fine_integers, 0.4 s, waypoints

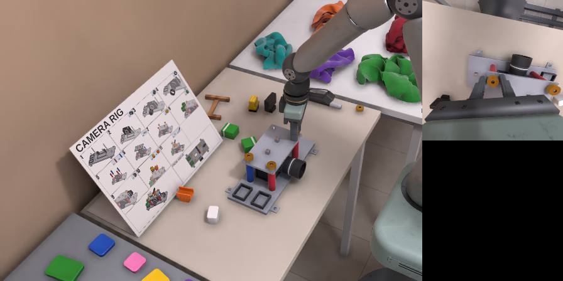R 434 -6 111, 0 0 -100, -27 96 0, 33. Base. Camera -24 941 1063, 47 -57 -68, -83 -55 -10
43432,-630,11091,4241,-31126,14,3309,0,0,0

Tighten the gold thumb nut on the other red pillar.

43489,-703,11105,17073,-26373,7,3309,1,1,1
